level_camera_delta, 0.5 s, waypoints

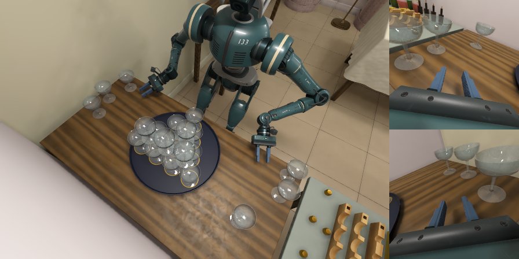R -284 889 791, -84 37 -41, -44 1 90, 37. L 370 891 364, -9 37 -93, -100 0 9, 38. Base. Camera 937, 3 86 51, 100 -3 0

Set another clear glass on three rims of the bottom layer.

R487506567500565500500 L591504502500438500500 B500500500
